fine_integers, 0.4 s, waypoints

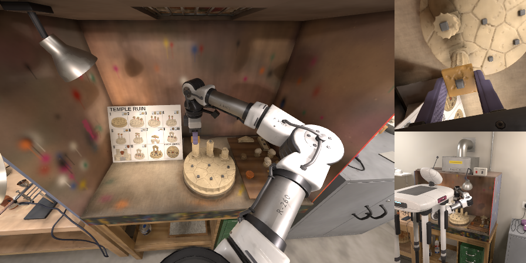R 720 -12 1054, 1 -1 -100, -100 -1 -1, 39. Base. Head -2 36. Camera 257 -3 1433, 80 -3 -59, -4 -100 0
71981,-1197,105384,22294,-22098,246,3884,0,0,0,-389,6365

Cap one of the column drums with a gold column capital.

71883,-1203,104486,22291,-22099,246,2887,1,1,0,-389,6365
